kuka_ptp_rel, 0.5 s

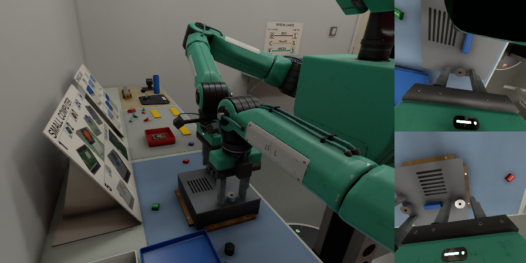R joints 113 27 -115 113 -75 70 78, 496 -74 68, 0 0 -100, 3 -100 0, 49. L joints 87 29 -84 113 88 -95 -5, 497 63 67, 1 0 -100, -100 -3 -1, 49. Torso joints 505. Base. Camera 735 456 430, -32 -86 -40, -94 34 1

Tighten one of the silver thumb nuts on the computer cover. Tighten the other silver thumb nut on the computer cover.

R: PTP_REL {A1 -2.73, A2 0.96, A3 3.07, A4 -0.12, A5 -1.81, A6 2.73, A7 -44.53}
R: GRIP(10.4)
L: PTP_REL {A1 -0.38, A2 -0.07, A3 0.41, A4 -0.19, A5 -0.01, A6 -0.31, A7 45.42}
L: GRIP(13.5)
